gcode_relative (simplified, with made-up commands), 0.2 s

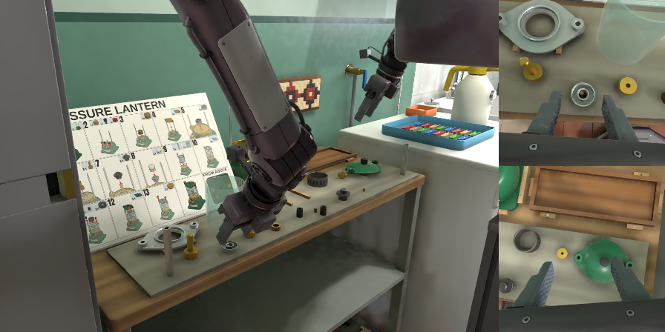R 398 -240 193, 41 9 -91, 22 -98 0, 67. L 296 316 56, 59 -2 -81, -3 -100 -1, 48. Base. Camera -243 740 433, 72 -61 -33, -65 -76 0

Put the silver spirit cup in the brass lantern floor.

T2 G91 G1 X1.7 Y-1.4 Z-0.7
